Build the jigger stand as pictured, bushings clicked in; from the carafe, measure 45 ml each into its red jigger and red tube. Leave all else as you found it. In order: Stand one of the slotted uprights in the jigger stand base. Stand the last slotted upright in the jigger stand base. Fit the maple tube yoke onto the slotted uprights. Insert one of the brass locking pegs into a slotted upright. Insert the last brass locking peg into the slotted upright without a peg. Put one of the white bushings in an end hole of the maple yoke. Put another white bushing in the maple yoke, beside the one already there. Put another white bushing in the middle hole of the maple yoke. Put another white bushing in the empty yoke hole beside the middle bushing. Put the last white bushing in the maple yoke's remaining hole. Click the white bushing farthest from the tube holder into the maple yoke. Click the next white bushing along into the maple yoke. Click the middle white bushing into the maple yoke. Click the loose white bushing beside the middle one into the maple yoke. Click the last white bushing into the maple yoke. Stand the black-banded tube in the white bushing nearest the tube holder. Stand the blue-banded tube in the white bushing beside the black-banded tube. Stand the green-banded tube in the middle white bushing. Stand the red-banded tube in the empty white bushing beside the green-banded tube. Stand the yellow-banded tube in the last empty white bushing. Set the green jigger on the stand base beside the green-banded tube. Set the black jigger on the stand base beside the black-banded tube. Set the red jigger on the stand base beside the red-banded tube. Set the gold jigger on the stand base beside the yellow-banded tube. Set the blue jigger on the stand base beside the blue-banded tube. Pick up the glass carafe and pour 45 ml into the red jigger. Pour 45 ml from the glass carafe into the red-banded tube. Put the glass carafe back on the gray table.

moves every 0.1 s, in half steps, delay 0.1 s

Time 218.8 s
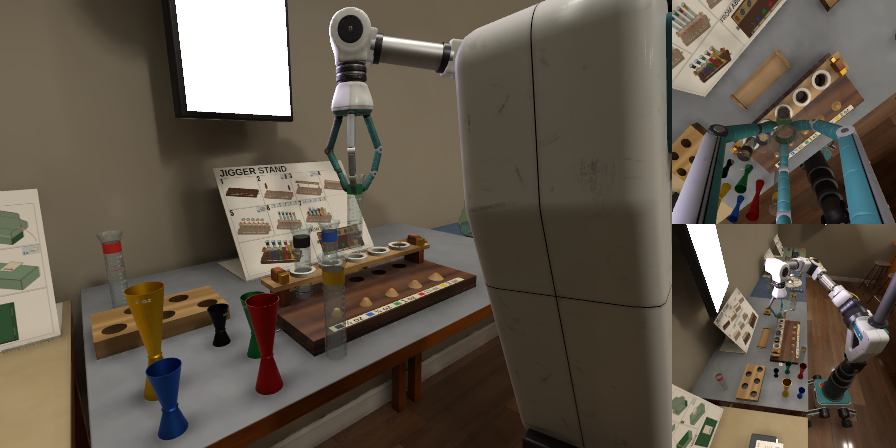C512 R507521433500600500581500441025t500482699i516510699m483510699e594464438

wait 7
R500498496
R499498494
R498500490499500498500
R497502488498500496500
R497504488
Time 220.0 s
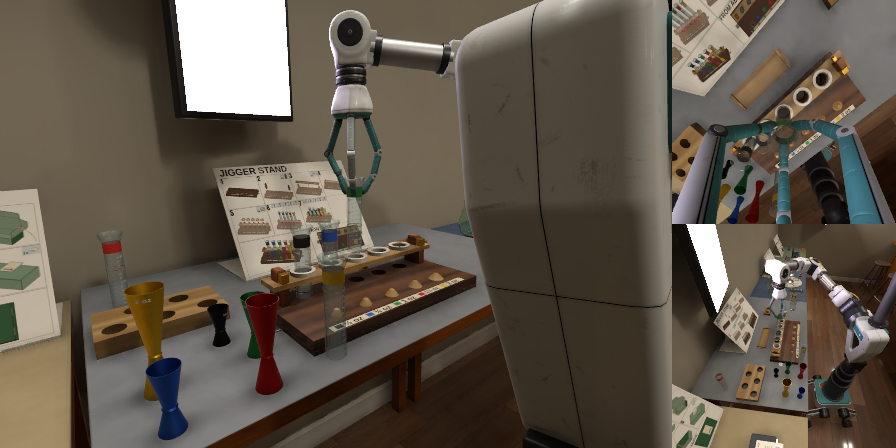C512 R507522432501600500581499441025t500482699i516510699m483510699e593464438

R498506492
R501508493
R500510496
R500510496i478487491m522488492
R499510498
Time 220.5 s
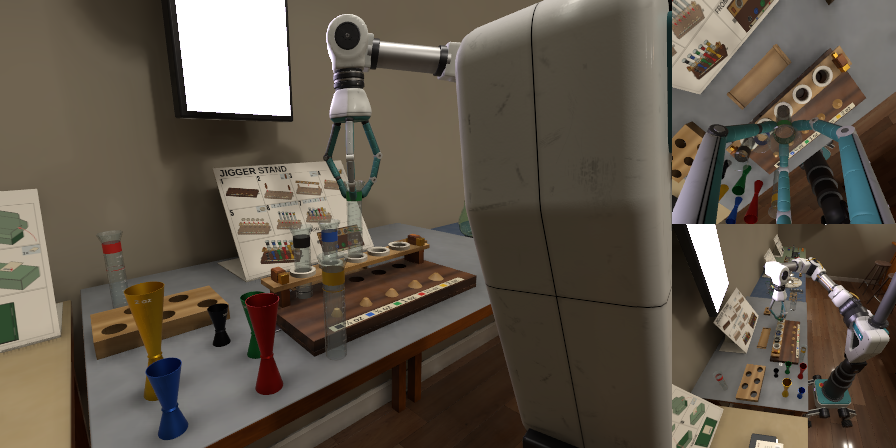C512 R507524431502600499581498441025t500482699i516510699m483510699e593465438

R501510497
R501510497
R500512496
R500512496
R500512496
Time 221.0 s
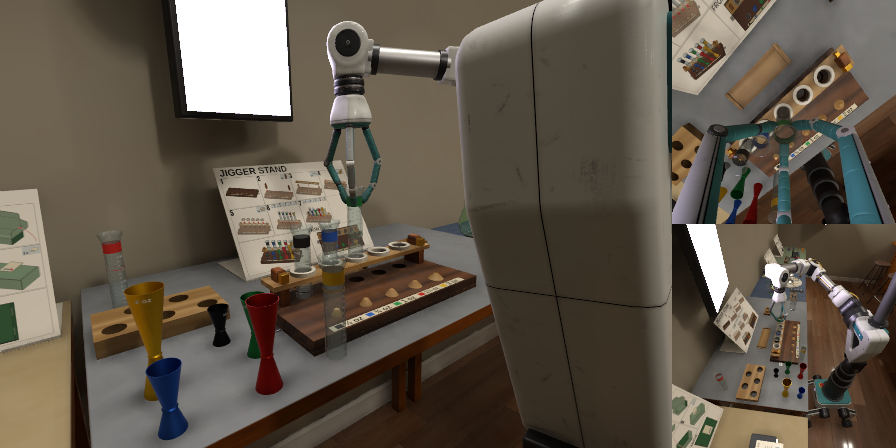C512 R507527431502600499581498441025t500482698i517510699m483510699e593466439

R498510496
R499510498
R499510498
R501510497
R501510497
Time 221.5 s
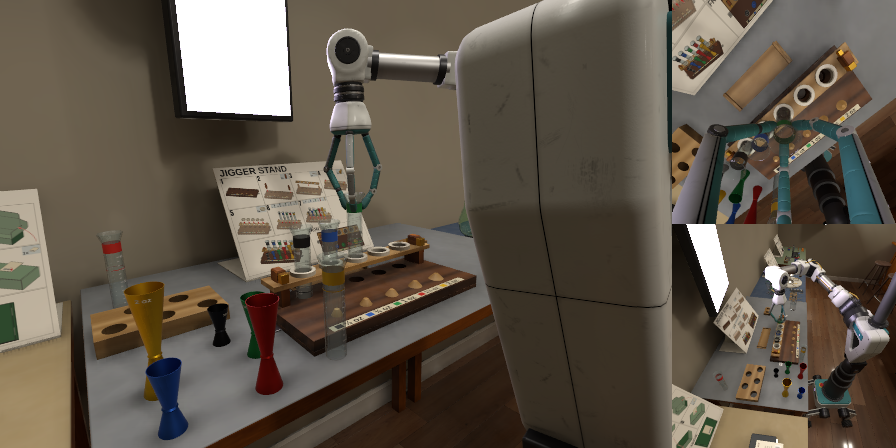C512 R507530431502600499581498441025t500482699i517510699m483510699e593468439

R500510496
R500512496
R498512496
R499512498
R501510497
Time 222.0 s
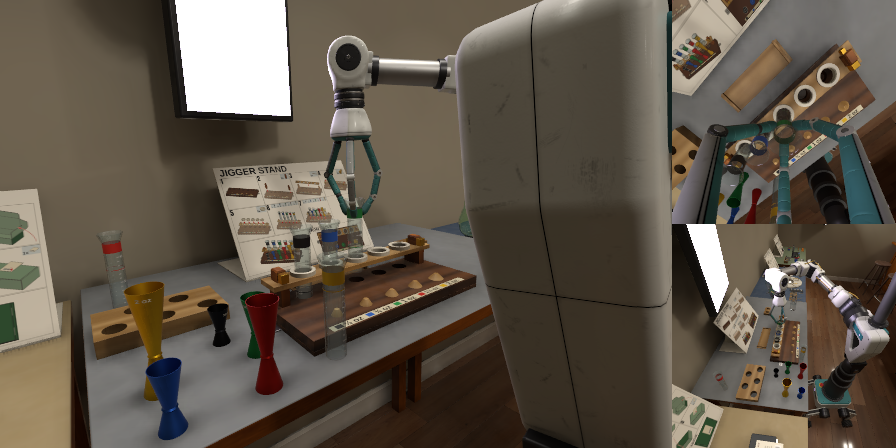C512 R507533431502600499581498441025t500482699i517510699m483510699e593469439

R501510497
R501510497
R501510497
R501512497
R500512496
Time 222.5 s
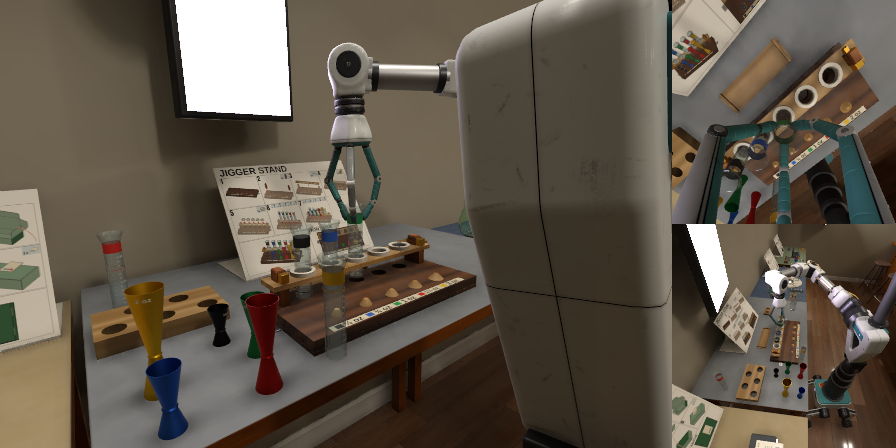C512 R507536431502600499581498441025t500482698i517510699m483510699e594470440

R498512496
R498510496
R499510498
R501510497e504504500
R501512497e504504500
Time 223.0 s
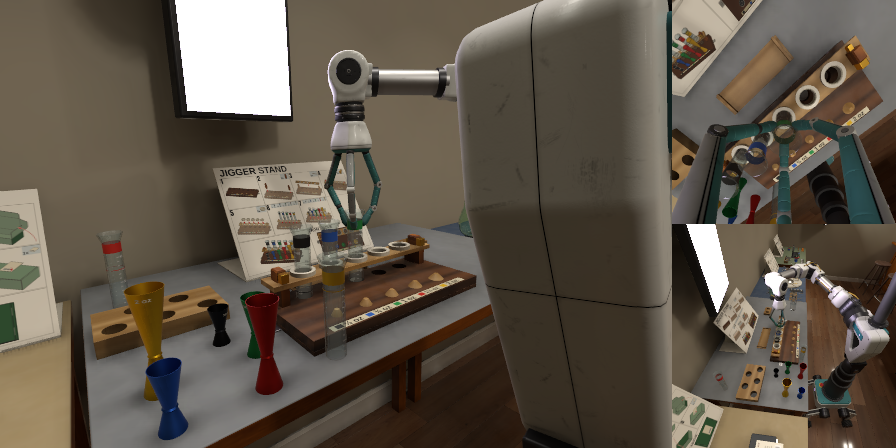C512 R507539431502600499581498441025t500482699i517510699m483510699e594471440

R500510496e506500499
R498510496e504502500
R498506496e503506501
R501504497
hold
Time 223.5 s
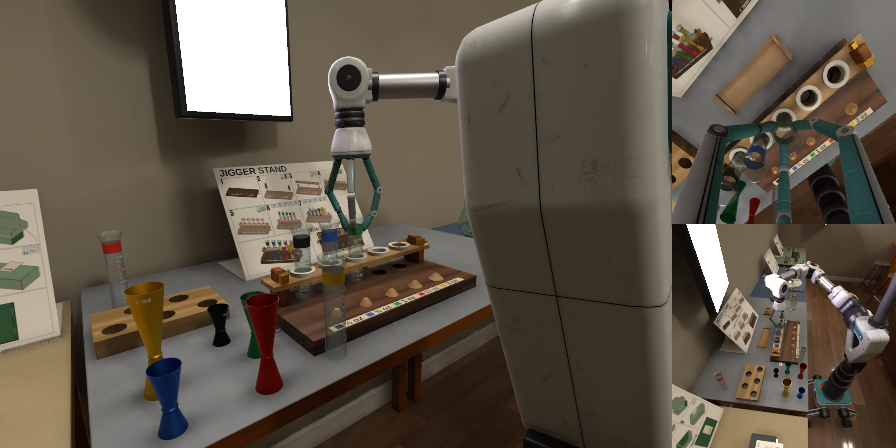C512 R507542431502600499581498441025t500482698i517510699m483510699e594471440

hold
hold
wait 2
Rt500511497i482491493m516490494
Rt500504499i494497498m506497498
Rt500499500i501500500m500501500
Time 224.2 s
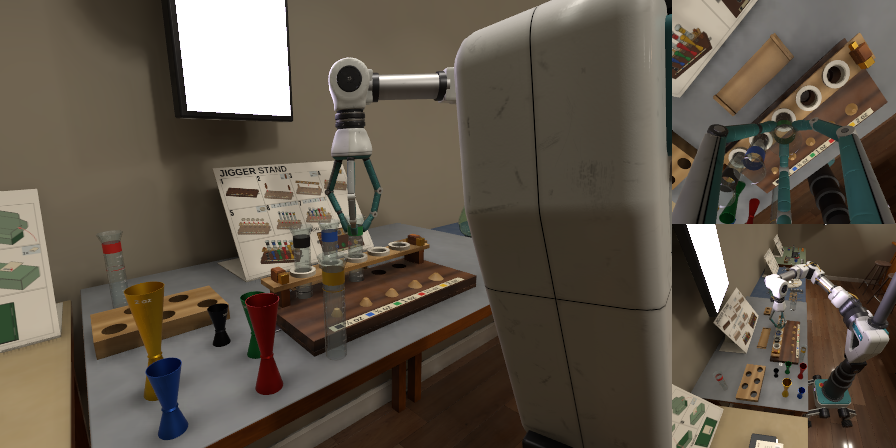C512 R507542431502600499581498441027t500481699i517511699m482511699e594471440

Rt500499500i501500500m499501500
Rt500498500i501501500m499501500
Rt500498500i502501500m498501500
Rt500494500i505503500m495502500
Rt500489500i509505500m491505500
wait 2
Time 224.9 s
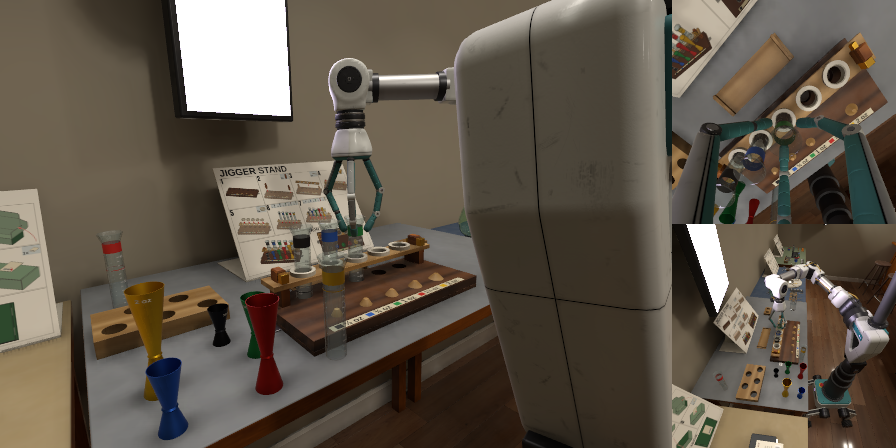C512 R507542431502600499581498441049t500469699i527516699m473516699e594471440

hold
Rt500499501
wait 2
R498488496t500494500i506503501m494503501
R498476496t500488500i511506501m490506501
R498452496i510505500m491505500
R494436496
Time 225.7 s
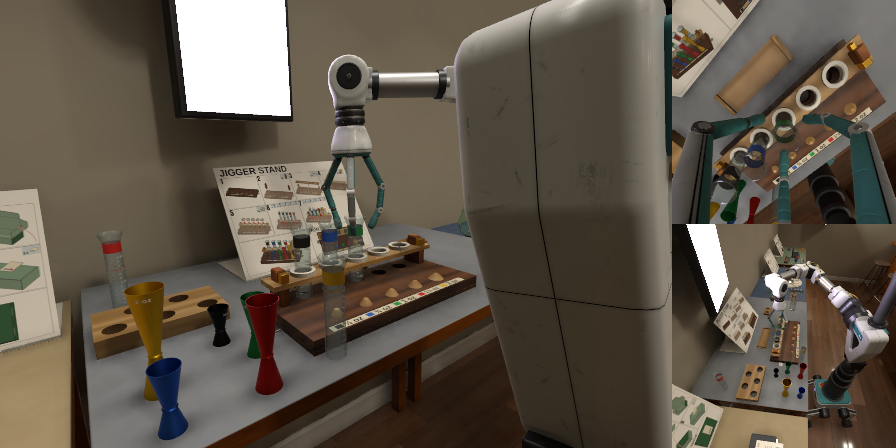C512 R507539431502600499581498441073t500456700i537522700m463522700e594470440

R477426493502506504500
R455432490503512505500
R422450484504520509500e449464495
R393470480506526513500
R368488474506532517500
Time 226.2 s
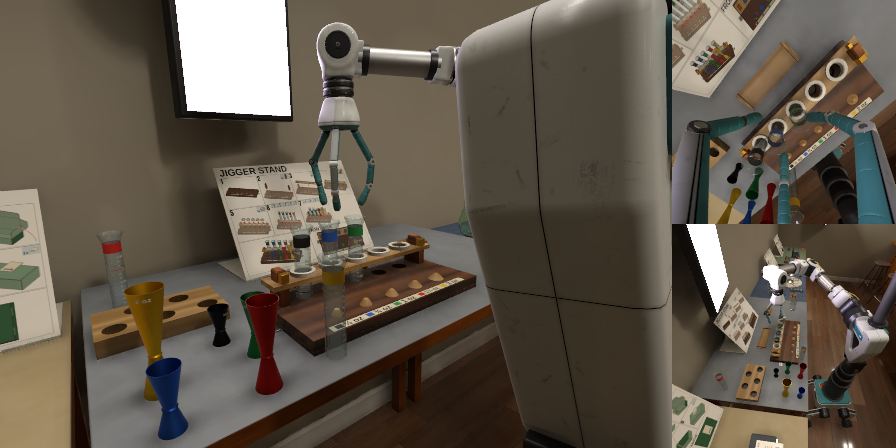C512 R495526430497600501575503433077t500455700i539522699m462522699e584463439

R357500473508536521500
R351504471508538523500
R351504471508538523500
R350506469507538523500e396484476
R349506472507538523500e393488471
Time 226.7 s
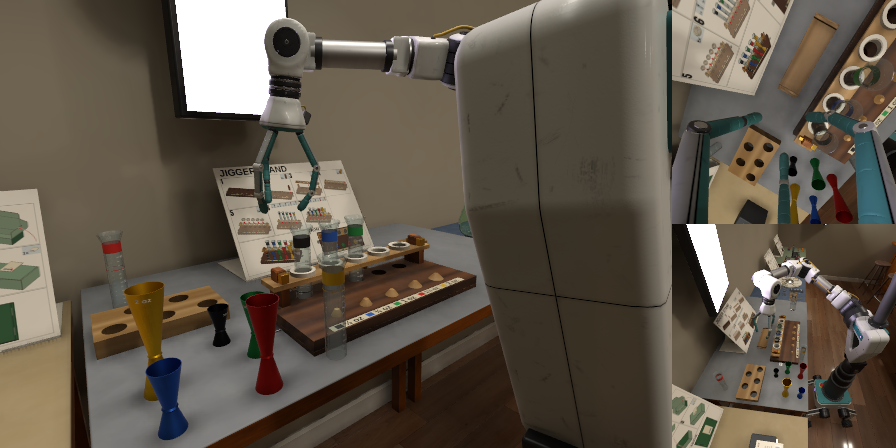C512 R461527425484598509552516416077t500455700i539522699m462522699e560459435

R349506472505536524500e392496467
R349506472503536525500e394502464
R349506472499536527500
R349506472500536529500
R349506472500534529500
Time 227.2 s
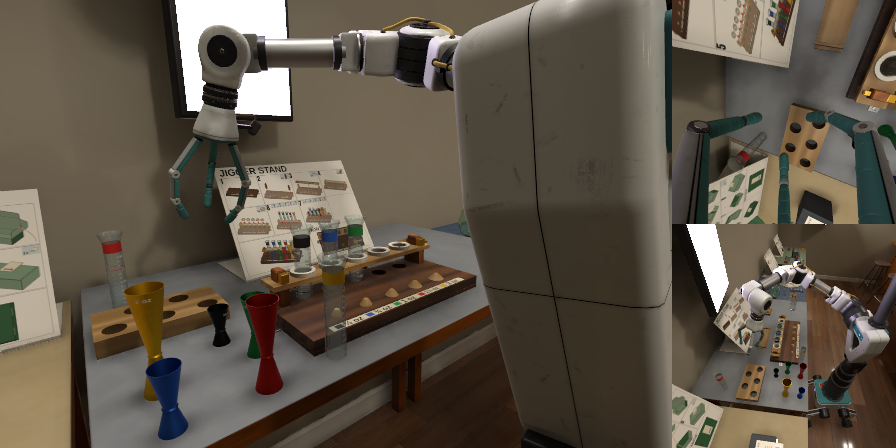C512 R427529419470594517523524406077t500455700i539522699m462522699e536458426

R351506471500534529500
R362506475499532527500
R381504477500528524500
R411502485501522517500
R441500488502514513500
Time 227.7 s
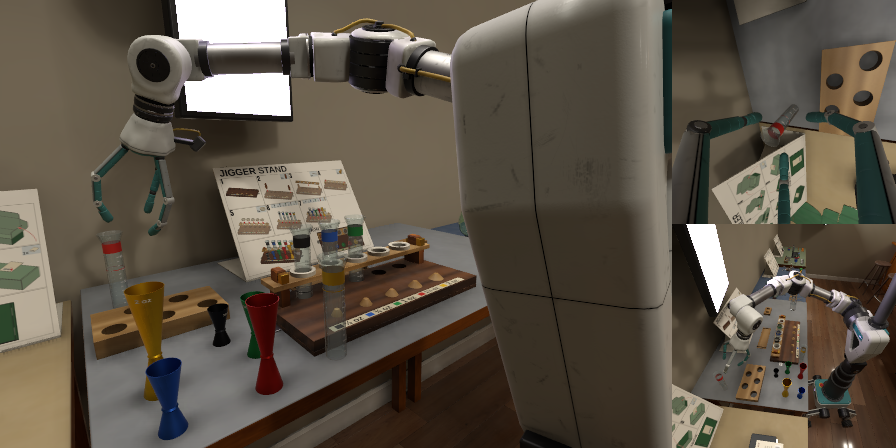C512 R398530415459588524497525403077t500455700i539522699m462522699e515463413

R468500493
hold
hold
hold
hold
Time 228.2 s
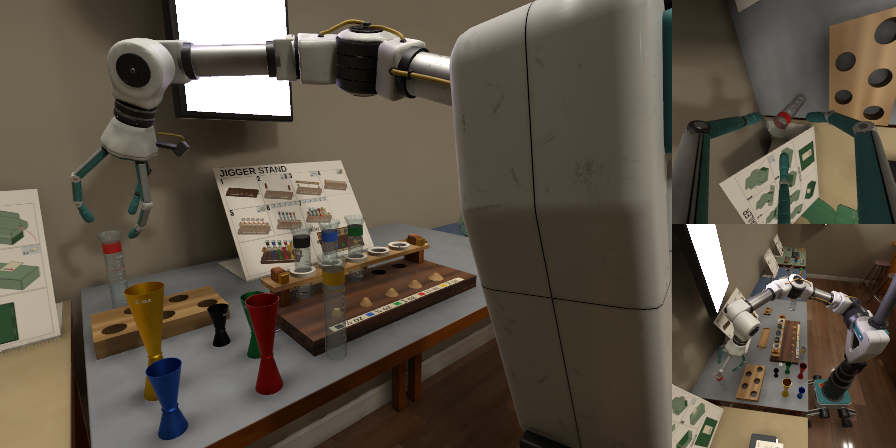C512 R393530414457587526493525403077t500455700i539522699m462522699e513463411

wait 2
R496502500
R490508502
R480522505
R473534508
R470544512
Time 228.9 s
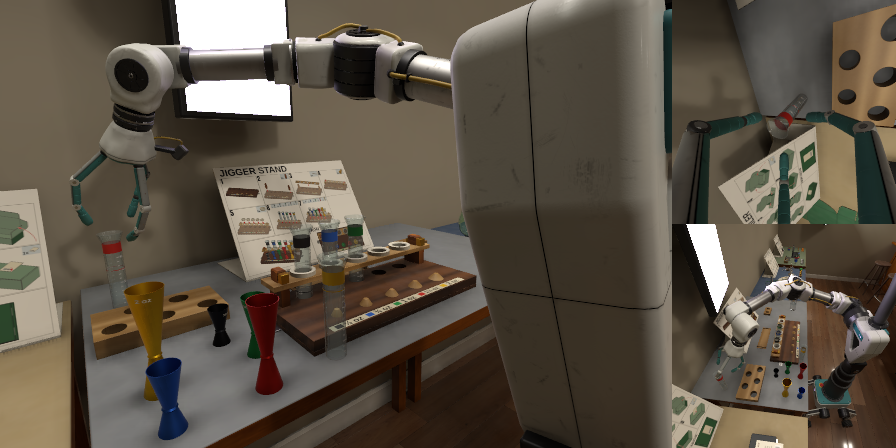C512 R391533416457587526493525403077t500455700i539522699m462522699e510466410

R471550514
R475546512
R481538507
R486522504
R494512501
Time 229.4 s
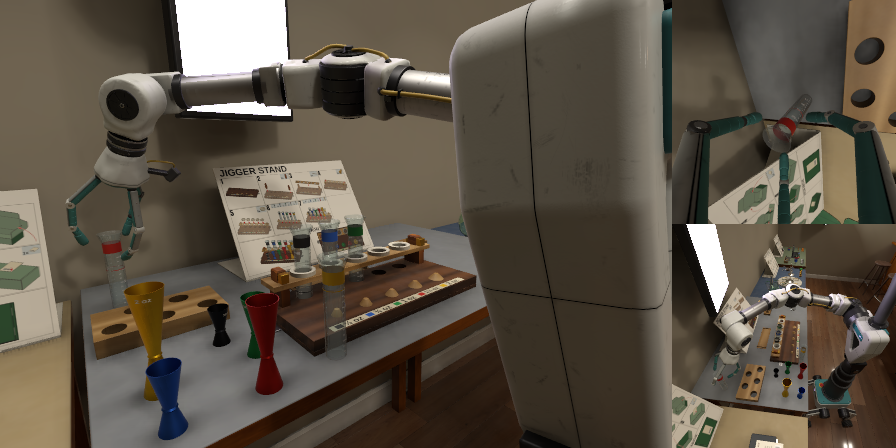C512 R385543419457587525493525403077t500455700i539522699m462522699e506474408

hold
hold
R501498497
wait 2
Rt500506500i495497500m505497500
Rt500511500i490495500m510494500
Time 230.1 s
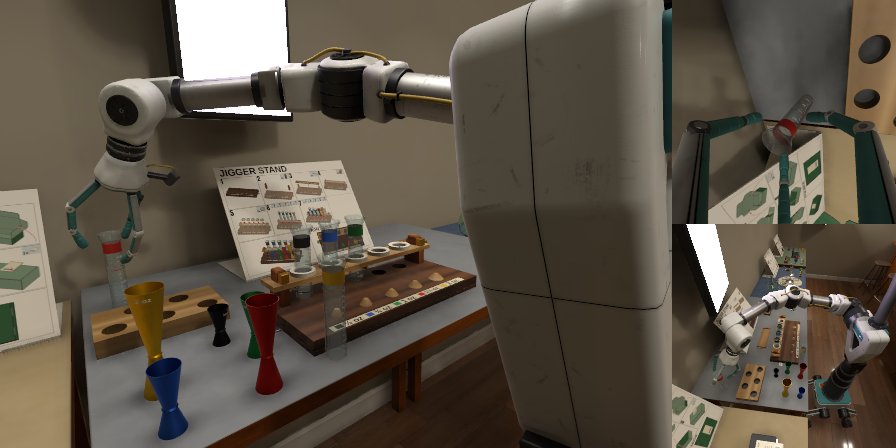C512 R385543419457587526493525403074t500457700i538522699m463522699e505474408

Rt500512500i490494500m510494500
Rt500512500i490494500m510494500
Rt500513500i490494500m510494500
Rt500513500i490494500m510494500
Rt500506500i490495500m509495500
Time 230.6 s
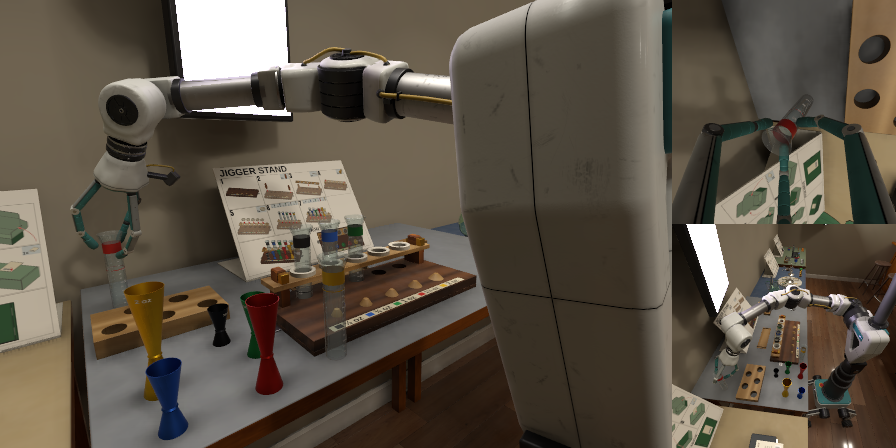C512 R385543419457587526493525403034t500478700i521512700m479512699e505474408

Rt500504500i495498500m504498500
Rt500506498i495497498m505497498
Rt500513496i487492495m513493495
Rt500518493i479487491m522488491
Rt500518494i477486491m523487491
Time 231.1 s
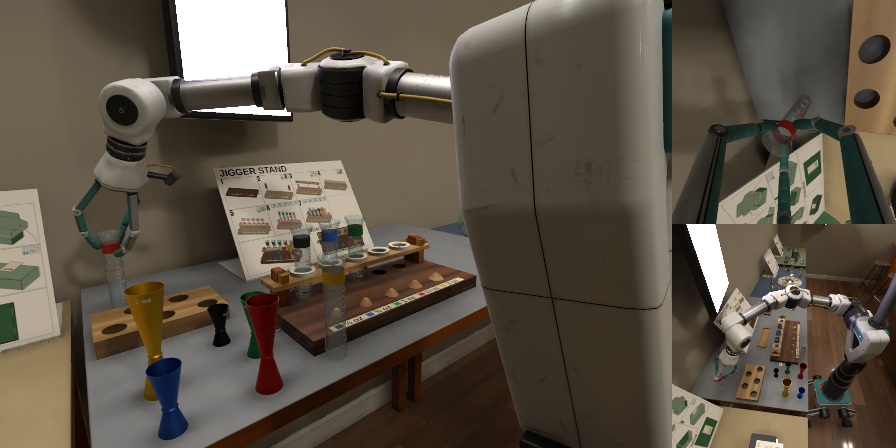C512 R385543419457587526493525403028t500482699i519511699m482511699e505474408

R501492497t500511497i485490495m515490495
R505484497
R518468500500498500500
R537450503499494498500
R562432510500490496500
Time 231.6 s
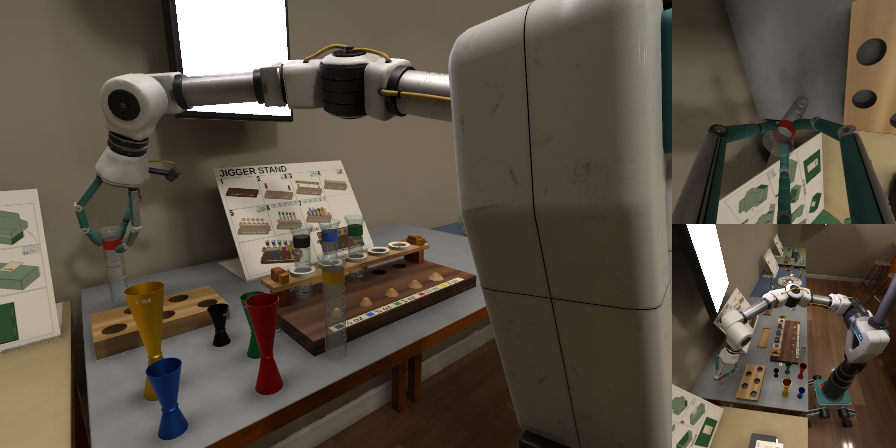C512 R388539419457587525494525403028t500482699i519511699m482511699e508471410

R587422516500486496500
R606416518499484494500
R619414519499480494500t500513496i482490494m517488494e607448562
R624414519498480492500t500515495i480489492m519487492
R627414520498480492500t500517494i478487491m521486491
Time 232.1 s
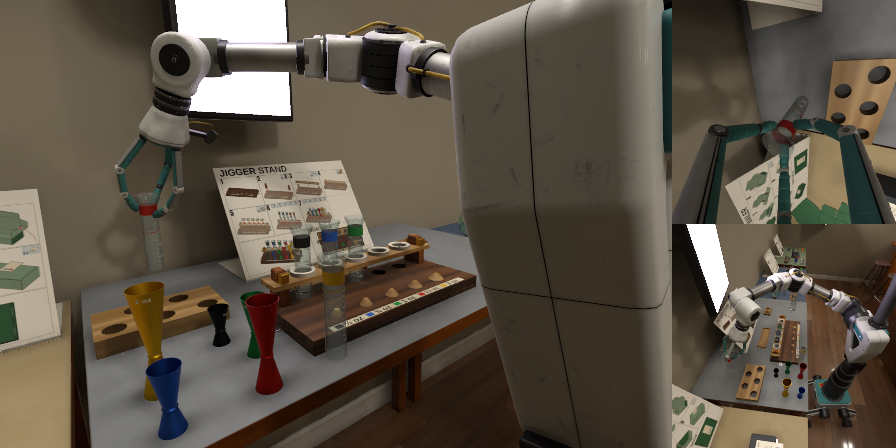C512 R410522423457588520507525404028t500482699i518511699m482511699e529459423

R625416521498480492500m522486491
R625416521498480492500
R625416521498480492500t500516495
R624416519498478492500
R627422520498478492500
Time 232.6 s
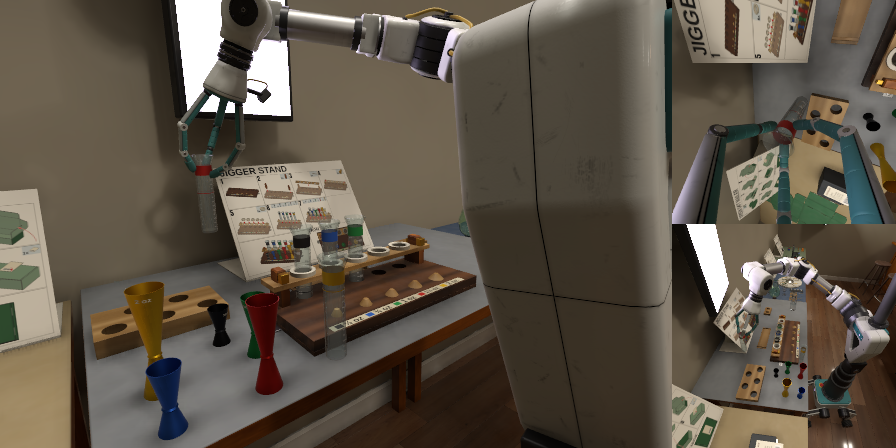C512 R438504428459590513523524406027t500482699i518511699m482511699e554454432

R629432521498478492500
R635448523498478492500e612506518
R639464523499478494500
R643480526499476494500
R646490524497476495500
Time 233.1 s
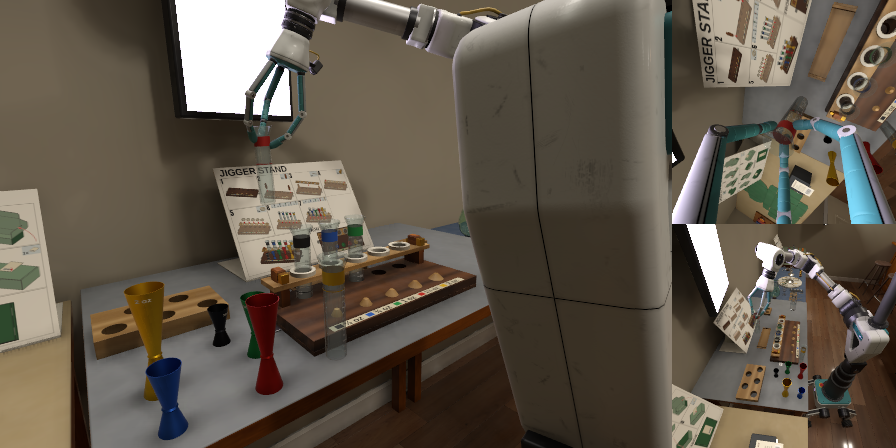C512 R468494433461592506540522411027t500482699i518511699m482511699e580456436

R647496526497474495500
R649496525497474495500
R647496526497474495500e616546492
R646498524497476495500
R638506521497478495500
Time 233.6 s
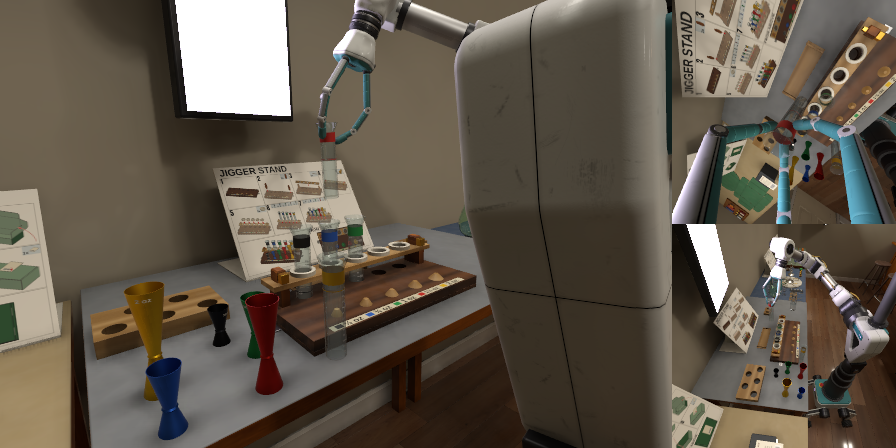C512 R501493439463593497556520420027t500482699i518511699m482511699e606466435

R624522519497480495500
R598546516500482496500
R570576511500488496500t500513496i482488493m519489493
R542596505501492497500t500510497i486489494m516491494
R518606500
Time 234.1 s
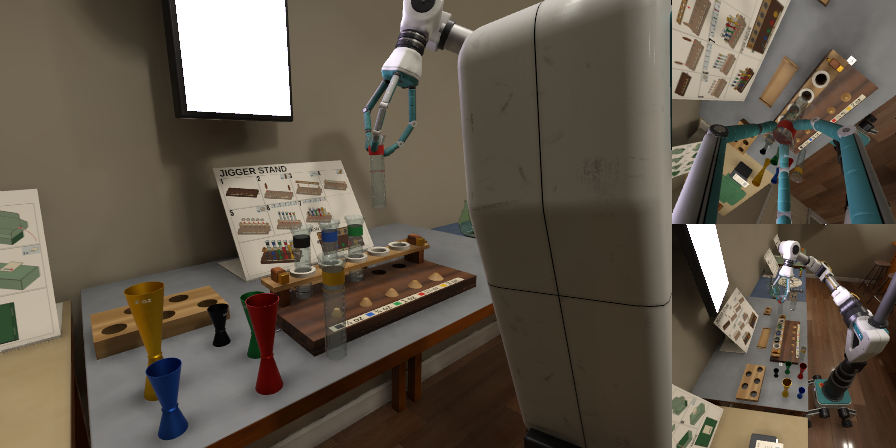C512 R521506443466594492566518427028t500482699i519511699m482511699e623478432

R505594497499498498500i485490494m515490494
R500570496i484491494
R500544496
R500524496
R498510496
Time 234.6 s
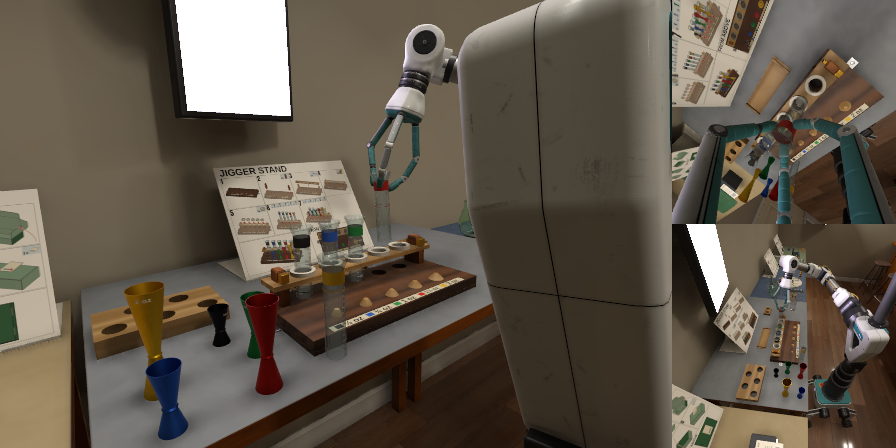C512 R522521443467594492567517428028t500481699i519511699m482511699e627484430

hold
hold
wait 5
R501498497499500503500
R501500497
R502500499498500505500
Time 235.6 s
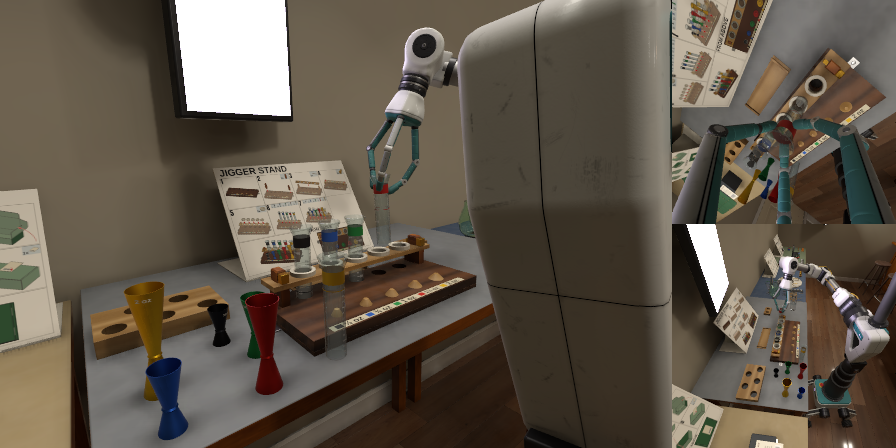C512 R522522443466594491567517427028t500481699i519511699m482511699e628485430

R501500497498500505500
hold
Ri484491494m514489494
hold
hold
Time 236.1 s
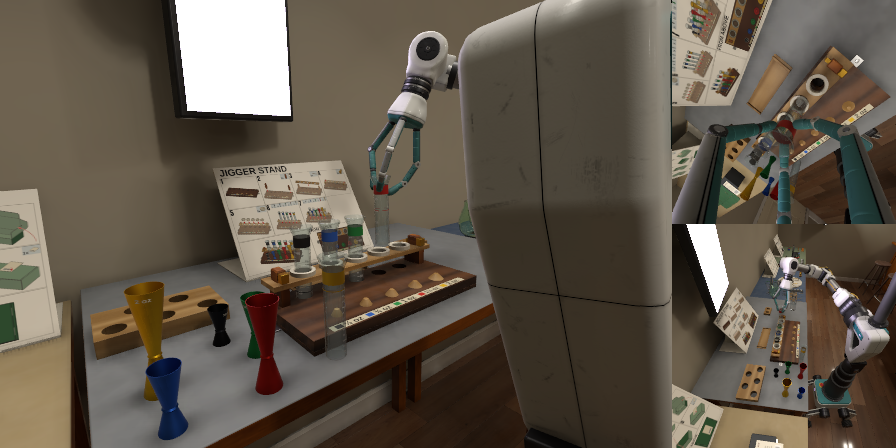C512 R522522443464593490566518427028t500481699i518511699m482510699e629486430

hold
hold
R497498495i485490495m516491495
R497498493498500501500
R493500490497500504500
R492502488
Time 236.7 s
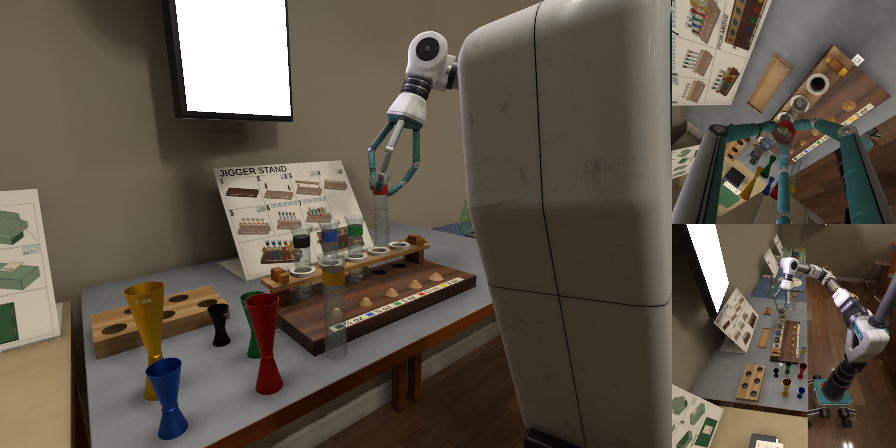C512 R522522442463592489566518427028t500481699i518511699m482510699e629486430

R493504490
R496506491
R497508495
R500510496
R500510496
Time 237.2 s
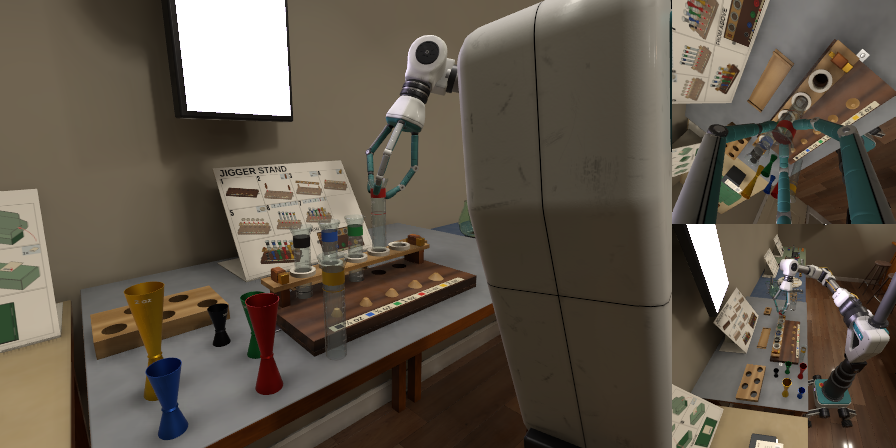C512 R521524441463592489566518427028t500481699i518511699m482510699e629487429

R500510496
R498510496
R499512498
R499512498
R501510497
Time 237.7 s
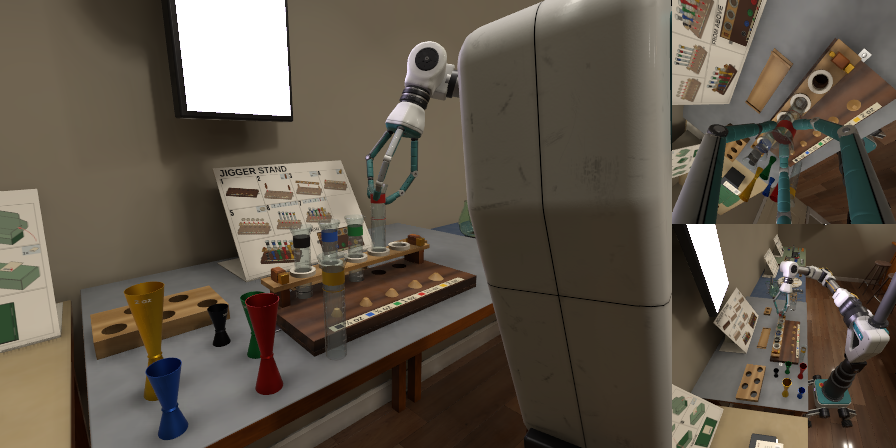C512 R520527441463592489566518427028t500481699i518511699m482510699e630487429

R500510496
R500510496
R500512496
R501512497
R499510498
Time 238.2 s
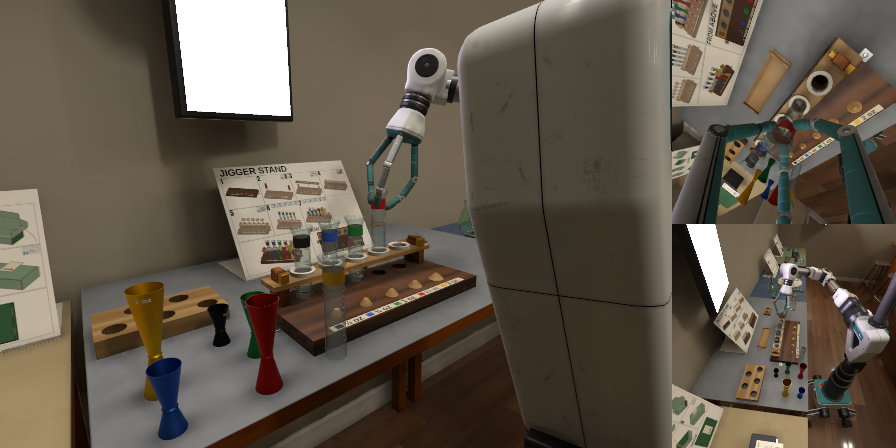C512 R521530441463592489566518427028t500481699i518511699m482510699e631488429

R499510498
R498510496
R500512496t500510498i485490494
R500512496
R501512497
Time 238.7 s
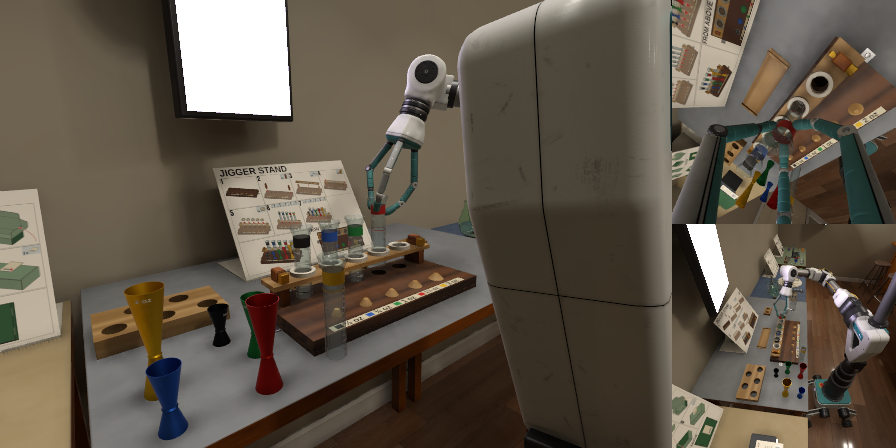C512 R520533441463592489566518427028t500481699i519510699m482510699e631489429

R499512498
R499510498
R498510496
R500510496t500512497i484492495m514490495
R500512496
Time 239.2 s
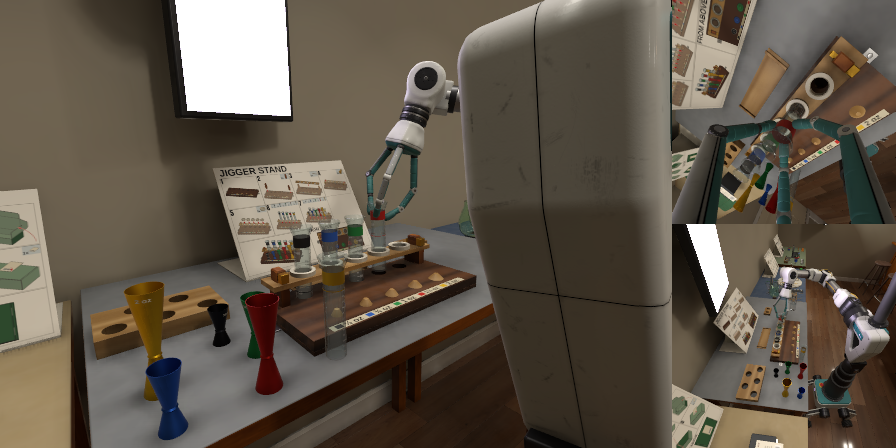C512 R520536441463592489566518427028t500481699i519510699m482510699e631490428

R501512497
R499512498
R499512498
R498510496
R500510496
